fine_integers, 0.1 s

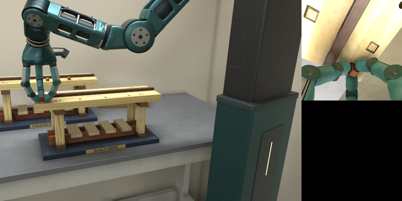R 319 430 183, -7 2 -100, -96 27 7, 12, tips 0 -11 151, 14 8 152, -13 8 152. Base. Camera -501 714 425, 73 -63 -28, -64 -77 5
31933,43002,18291,18739,-24684,-869,1166,0,-1123,15124,1368,790,15234,-1331,769,15235,0,0,0

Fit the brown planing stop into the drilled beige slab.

31932,43017,18280,18734,-24681,-874,1904,0,-1626,15222,1593,925,15190,-1557,905,15193,-6,0,-1
